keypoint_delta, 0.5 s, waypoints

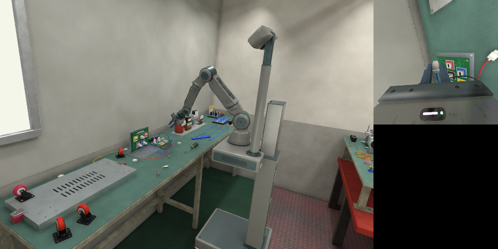R -105 517 1762, -56 72 42, 57 69 -44, 18. Base. Camera 658, 2 28 96, 100 -6 0

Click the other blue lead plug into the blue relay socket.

R508498491511520483473488481 B500500500
